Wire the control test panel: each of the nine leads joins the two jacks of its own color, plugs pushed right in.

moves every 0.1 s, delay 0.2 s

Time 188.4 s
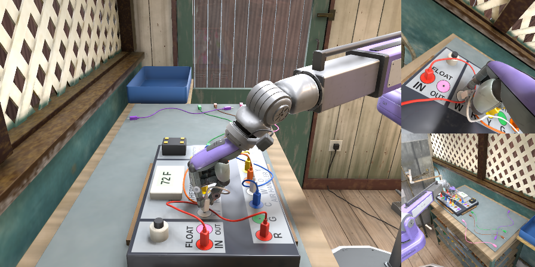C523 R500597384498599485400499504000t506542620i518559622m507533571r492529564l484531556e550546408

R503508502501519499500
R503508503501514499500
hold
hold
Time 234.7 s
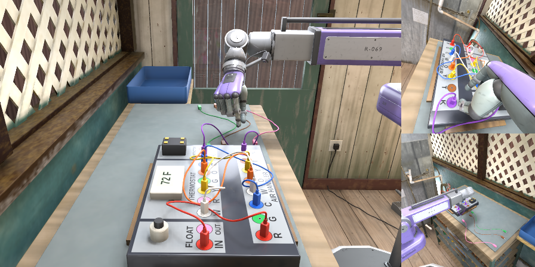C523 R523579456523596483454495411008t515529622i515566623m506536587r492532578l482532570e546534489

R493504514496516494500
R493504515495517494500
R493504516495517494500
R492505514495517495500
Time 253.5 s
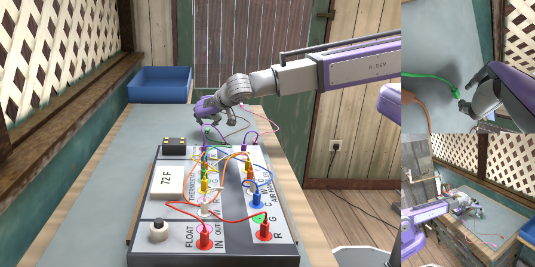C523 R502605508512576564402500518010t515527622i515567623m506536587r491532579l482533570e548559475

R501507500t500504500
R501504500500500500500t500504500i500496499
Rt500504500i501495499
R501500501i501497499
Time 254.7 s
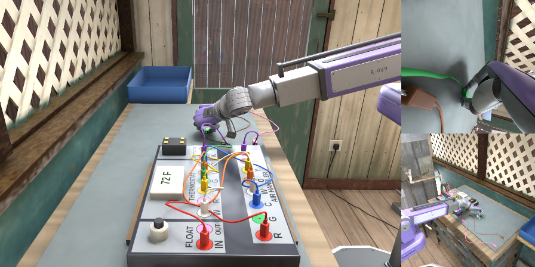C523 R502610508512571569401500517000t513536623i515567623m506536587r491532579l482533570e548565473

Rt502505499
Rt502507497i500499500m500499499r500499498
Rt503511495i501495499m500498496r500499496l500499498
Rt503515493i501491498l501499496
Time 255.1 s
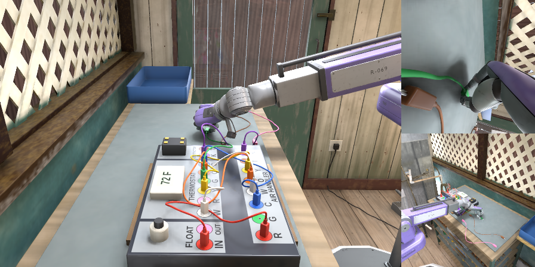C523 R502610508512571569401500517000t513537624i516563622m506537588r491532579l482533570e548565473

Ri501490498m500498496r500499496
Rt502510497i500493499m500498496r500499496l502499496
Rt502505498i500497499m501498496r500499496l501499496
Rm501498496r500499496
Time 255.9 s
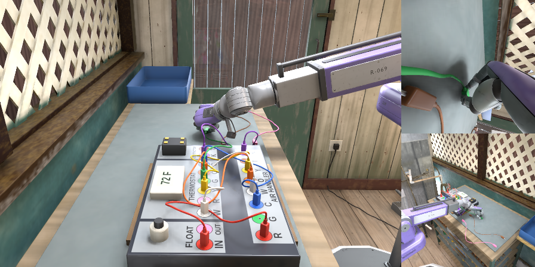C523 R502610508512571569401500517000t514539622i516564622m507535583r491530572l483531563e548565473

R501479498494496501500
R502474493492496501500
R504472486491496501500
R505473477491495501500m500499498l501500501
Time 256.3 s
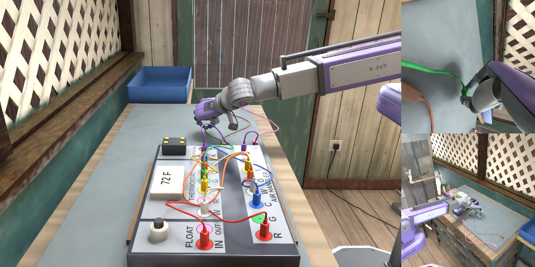C523 R502604508509575565401500514000t515539622i516564622m506534579r492529570l483531561e550559475

R505474468491495501500
R506477461490495501500t500507497i501495499m500499497r500500498
R507478457489494501500t500508497i501493499m500499496r500500497l501500500
R507480457488493500500t500509497i501492499m500499496r500500496l500500498
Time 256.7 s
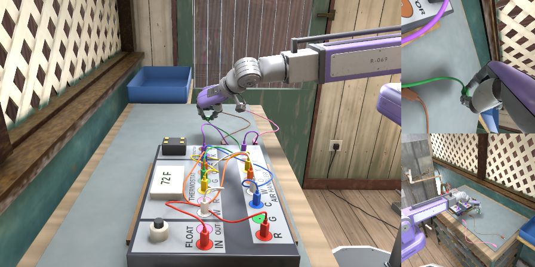C523 R503593498504583555400500507000t514539622i516564622m506534578r492529570l483531561e554547473

R507481458487493500500i501490498m500499496
R507482458485493499500t501510496i501489497m501499496r500500496l500500498
R508483459484492499500t502511496m501499496r500500496
R508486459484491499500r500500496l501500499
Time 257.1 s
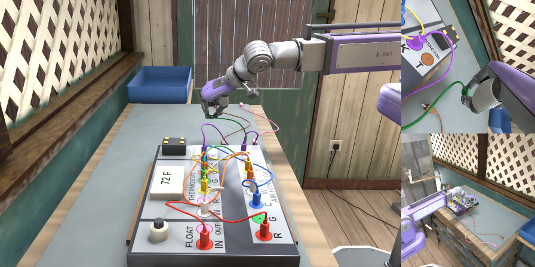C523 R506585478499591541400500497000t513540622i516563622m506533574r492529567l483531559e559537466

R507489460485491498500
R507492460484492497500
R508493460484492497500
R508494460484492497500
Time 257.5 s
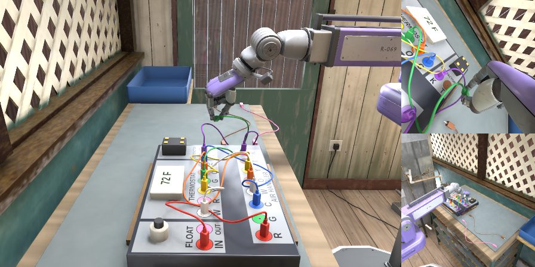C523 R509579460497598519401500484000t513540622i516563622m507532571r492529565l483531557e562530462

R508495460484492496500
R508496460484491495500
R508496461485491495500
R508496461485492495500
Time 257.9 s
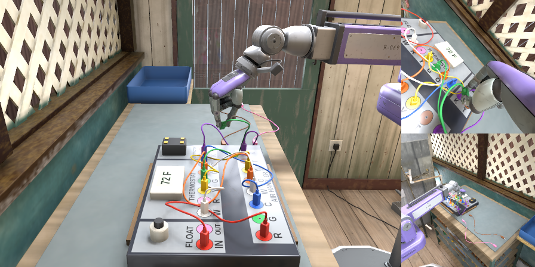C523 R512577441501600497404500473000t513539622i516563622m507532571r492529564l483531557e562528459

R508496460485492494500
R508497460485491493500
R508498460485491493500
R509500460485492493500
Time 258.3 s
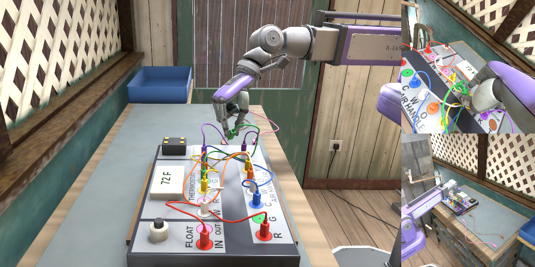C523 R516575423510597477408500461000t513539622i516563622m507532571r492529564l483531557e559529455

R509501461485492492500
R509503461486492491500
R509505461487492492500
R509508462487492492500
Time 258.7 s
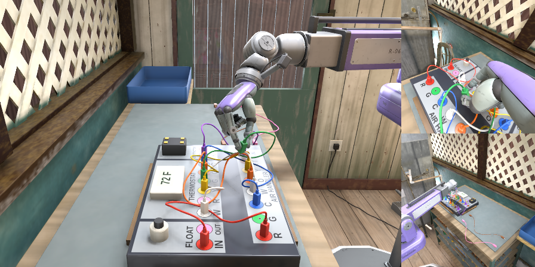C523 R520574405524588460414500449000t513539622i516563622m507532571r492529564l483531557e555532449

R508512467488493492500
R506517472490494493500
R505522480493496495500
R504526488496497496500
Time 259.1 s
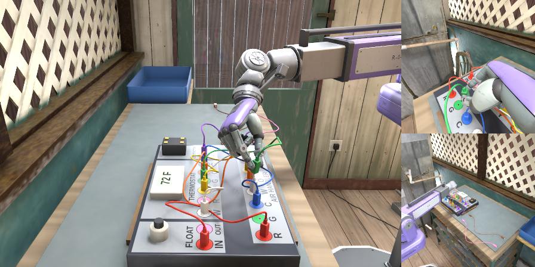C523 R524577388539576449420500440000t513539622i516563622m507532571r492529564l483531557e549540441

R502525494498498498500t502510496i501491498m500500499
R501520498t502506498i501495499
R501515501t502504499i501497500m500500501r500501499l501500502
R501509502m499500503r500501501l501500504
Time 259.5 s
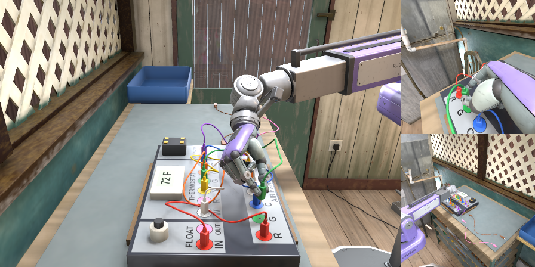C523 R526589381546570446424500435000t513540622i516563622m507532571r492529564l483531557e546553437

R500504501i500496499m499501504r499500502
R500501501t502507497i500496499m500501504r499500502l500500504
hold
hold
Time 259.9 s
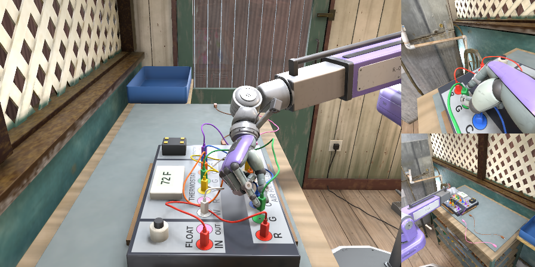C523 R526592381546570445423500436000t514539622i516564622m507533573r492530566l483531559e546555437

hold
hold
hold
hold
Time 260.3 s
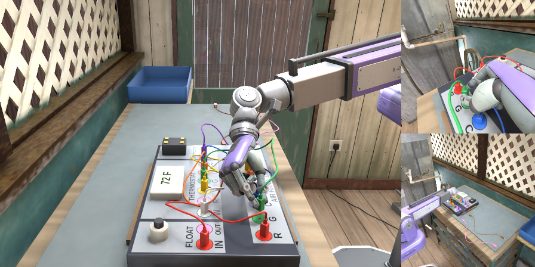C523 R526592381546570446423500436000t515540621i516565622m507533575r492529568l482530560e546555437

R502502501497500503500
R503504502496501505500
R503505502497500504500
R502504501499500502500t501508498i501493499
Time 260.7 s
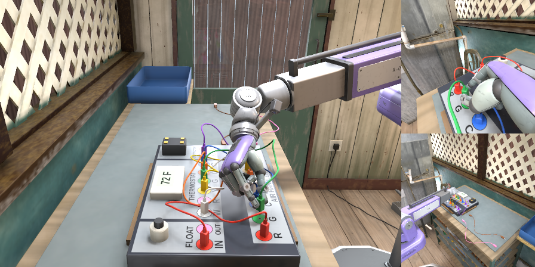C523 R526593381545570445424498436000t515540621i516565622m507533575r492529568l482530560e546556438

R502502500505500505500t501506498i501494499
R503500500512500510500t501508498i501493499
R503499499515500513500t501509497i501492498m500499500r500500498l501501500
R503498498515500513500t501510496i501491498m500499498r500500496l501500499
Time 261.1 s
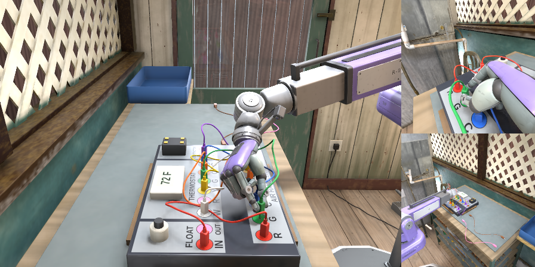C523 R526595381541573445424494436000t515541622i516565623m507534575r492529568l482530560e549558438

R503499498515500513500t501511496i501489498m500499497l501500498
R503499499515500513500t501510496i501491498m500499497r500500496
R503499499515501513500t500511496i501489498m500499497l501500499
R503499499514501512500t500512495i501488497
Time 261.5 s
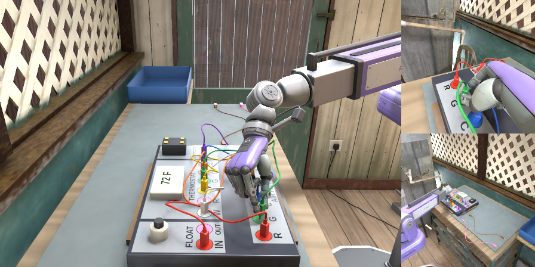C523 R527595381525590463425494434000t516541622i516565623m507533574r492529566l483531559e555550431

R502499499509500507500i502488497m500500498
Rt501511496i502490498l501500500
Rt500507498i501494499
Rt500506498m500500502r499500500l501500502
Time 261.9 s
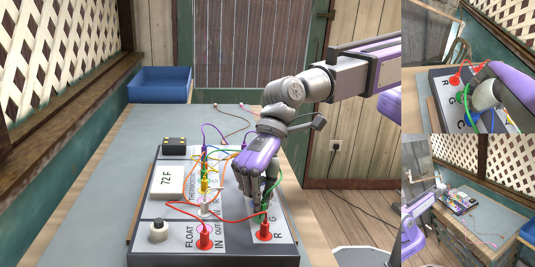C523 R527595381510598481426495433000t516541622i515564622m507532572r492529565l483531557e562546424

Rt500507497i500492498
R500500501500499501500t501513495i502486497m500500503r500500501l501501503
R501501502499494502500t503524488i504475492r500500501l501501503
R501502503498490502500t505536478i507463484m500500501r500500499l501500502
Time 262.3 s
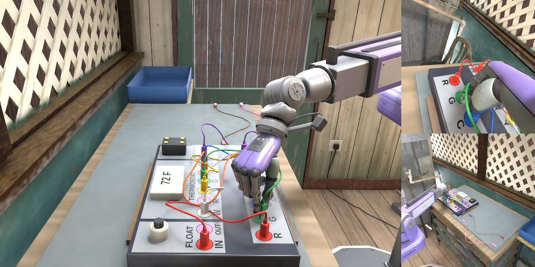C523 R527595381510598481426495433000t516541622i515565622m507533572r492529565l483530558e562546424

R500505502498488502500t507541471i509456478m500500499r500500497l501500500
R500507502498487501500l501500499
R500508501498488501500m500500498l501500499
R500508501499488500500t506538473i509456477l501500499
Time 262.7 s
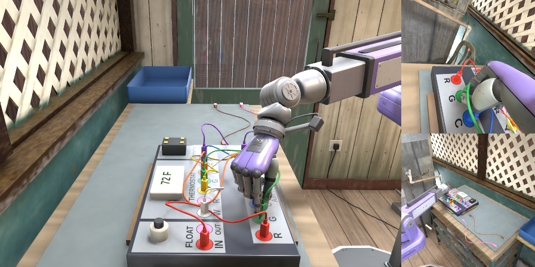C523 R527596381510598481435492425000t516542622i516564622m507533572r492529566l483531559e560548426

R499509501500488500500i509455477
R499510501500487500500
R499510500500487499500
R500510500500489499500
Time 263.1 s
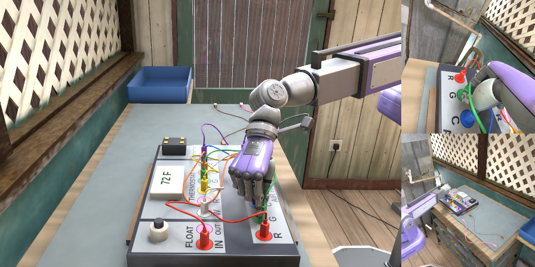C523 R527598382512597481449489415000t516544621i516565623m507533571r492529564l483531557e554550428

hold
R501507500
R501507500501499500500
hold
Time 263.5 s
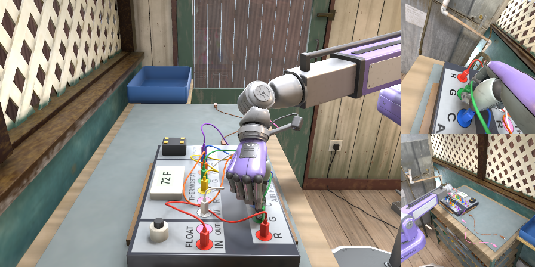C523 R526599382515597482462489408000t516544621i515565623m507533571r492529564l483531557e549551428

R501506500t505534477i508459481m500499498r499500498
R501504500t503528483i506466487
R501501499t502524487i505471490
R501499499t501521489i504475492m500500499
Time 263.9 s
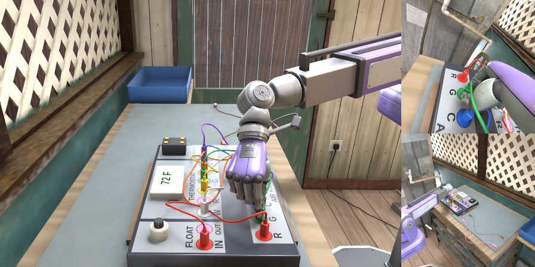C523 R526599382515597483462489408000t517544621i515565623m507533570r492529564l483531557e549550428

R501497499t501519491i503478494
Rt501518492i503480495
Rt501516493i502484496
Rt502518492i503484496
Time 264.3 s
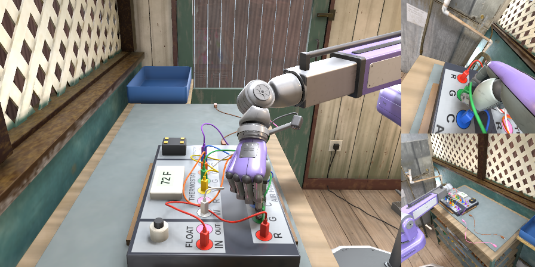C523 R526598381515597483462490408000t516542622i515564622m507533570r492529564l483531557e549550427

Rt502517492i502485496
Rt501511495i501490498r500500499l501500500
R502499501t500503499i500497499r500500499l501500500
R502500501t500499500i500501500m500500499r499500500l500500501
Rm500500499r499500500l500500501
Rt500499500m500500499r499500500l500500501
Rt500499500i500501500m500500501r500500499l501500500
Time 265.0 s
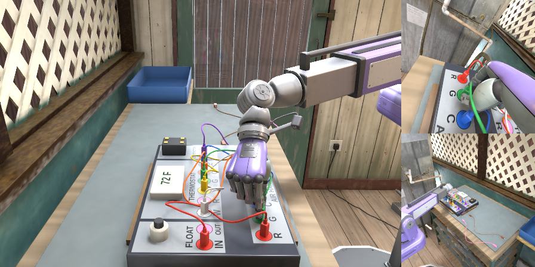C523 R526598381515597483462490408000t515541622i515566623m507533570r492529564l483530557e549550427

Rt501496500i500503500m500500501
R500499501t500491500i499505501m500500505r500500503l501500504
Rt500490500i500504500m500501505r500501506l500501509
Ri500501500m499502510l500501507
R500499502i500498500m499501506
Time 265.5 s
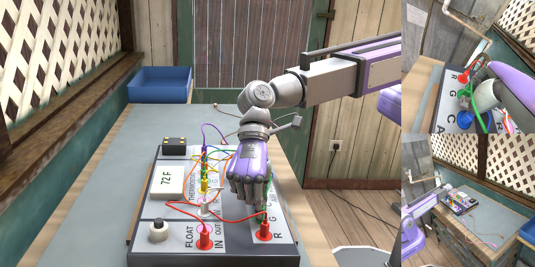C523 R526598381515597483462490408004t516533622i515571623m507533574r492529567l482530560e549550427

Ri500497500m499501504r500500506l501500505
Rt499499500i500497500m500501503l501500505
Ri500497500m500501503
Rm500501503r499501503
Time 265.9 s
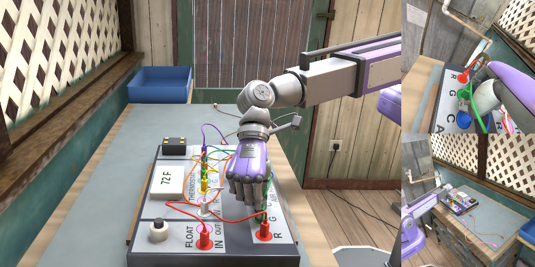C523 R526598381515597483462490408007t516530622i515568623m506534580r492530573l482531566e549550428

R501495501m500501503l500501502
R501490501t498499500m500501504
R500480501i500499500r500501501
R500470501t499500500l500501501
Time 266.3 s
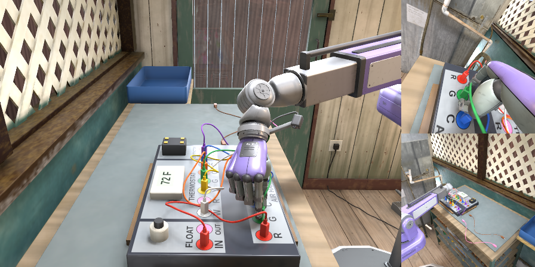C523 R526597381515597483462490408007t515529622i515567623m506535584r491531577l482531569e549549428

R501464501501500499500t501500500
R501462501502500499500t501500500
R499466501504500498500
R498474502505500498500
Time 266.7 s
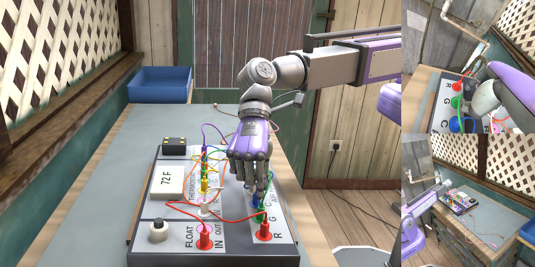C523 R526585382515598484462491408007t515529622i515566623m506536586r491531578l482532570e549540427

R497483504
R497488505501500499500
R497492506499500500500
R498494505496500502500
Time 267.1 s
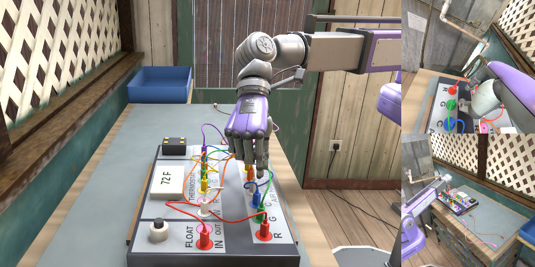C523 R525575383517598489462496408007t515529622i515566623m506536586r491531578l482532570e547529426

R499496504495500502500
R500498503496500502500
hold
hold
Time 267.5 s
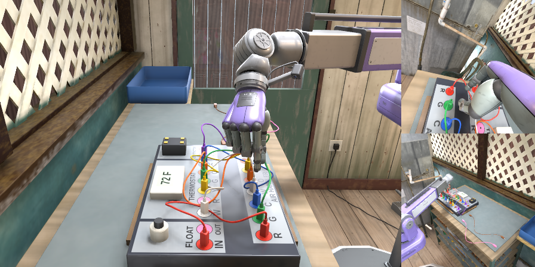C523 R524573384516598485462492408007t515529622i515566623m506536586r491531578l482532570e547528429

R501499501499500500500
hold
B497504500
B490514500
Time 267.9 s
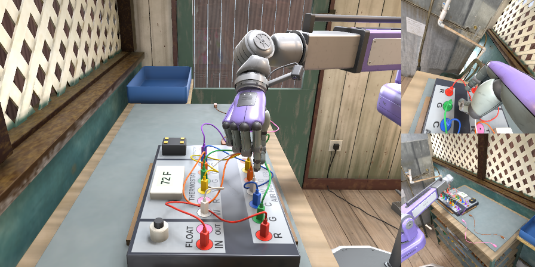C523 R524573384515597483462490408007t515529622i515566623m506536586r491531578l482532570e547529430

B483526499
B478534499
R501499499 B476536500
B478533500
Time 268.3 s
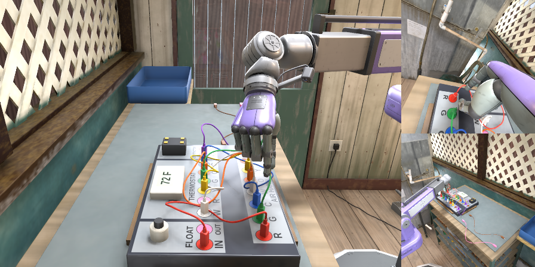C523 R529573377515597483462489408007t515529622i515566623m506536586r491531578l482532570e551529424

B483525499
B491513499
hold
hold
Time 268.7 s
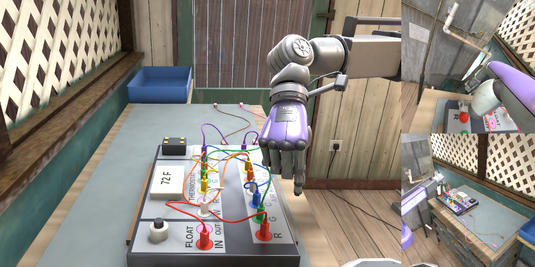C523 R538573364515597483462490408007t515529622i515566623m506536586r491531578l482532570e560529411

hold
hold
hold
hold
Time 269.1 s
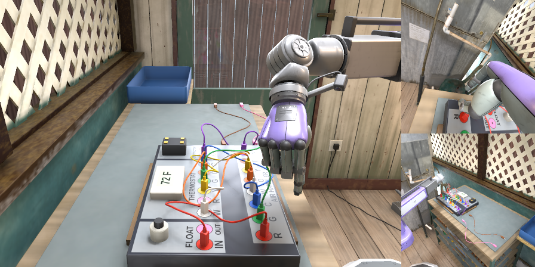C523 R538573365515597483462490408007t515529622i515566623m506536586r491531578l482532570e561529410

R500499504501501499500
R499499509501502498500
R498499516502504497500
R497499524503506495500
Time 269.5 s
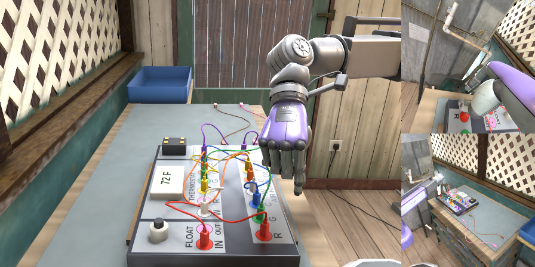C523 R538573365516597483461491408007t515529622i515566623m506536586r491531578l482532570e561529410

R495500534503508494500
R493501542502510493500t500499500i500501500
R493501547500511493500
R493500550498512494500
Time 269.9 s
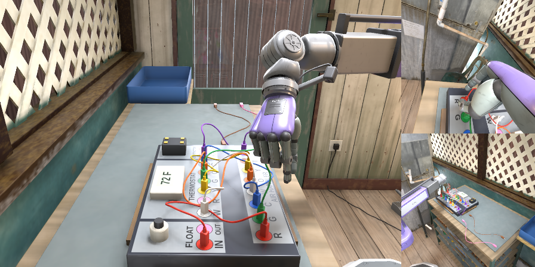C523 R536573377521596485451497413007t515529622i515566623m506536586r491531578l482532570e560528417

R493501551497512495500
R493501551497512495500
R493502551497513495500
R493503551496513496500
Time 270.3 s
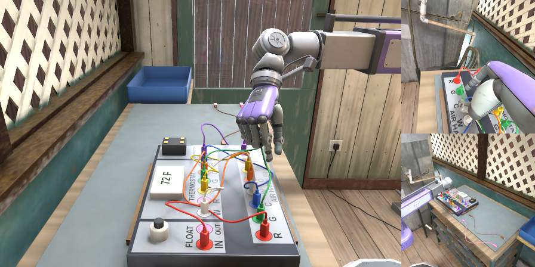C523 R533574398527594477436499423008t515528622i515567623m506536586r491531578l482532570e559529435

R493504552496513496500
R493505552496512496500
R493505551495512496500
R493506551495513497500
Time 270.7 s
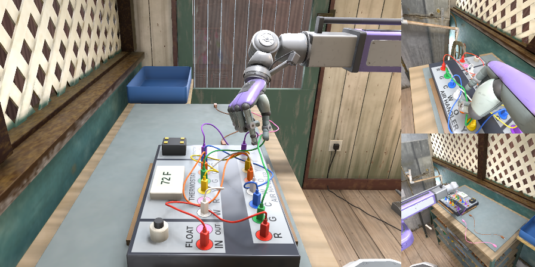C523 R529575419528590466423500436009t515528622i515567623m506536586r491531578l482532570e560532455

R494506551495513497500
R494506551495512497500
R493506551495512497500
R494507550495513497500
